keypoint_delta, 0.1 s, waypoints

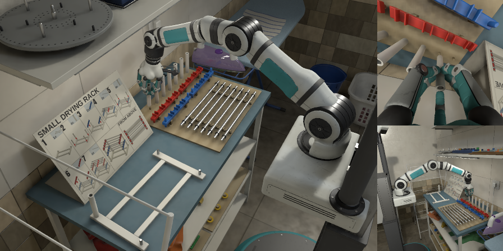R -172 945 1282, -17 98 2, -87 -14 -48, 11, tips 0 -13 146, 13 -3 146, 9 11 146, -8 11 147, -13 -5 146. Base. Camera 1921, 0 67 75, 100 0 0

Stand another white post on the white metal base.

R518455379491498495510501506t500517490i477506484m484481484r515479483l521508485 B500500500
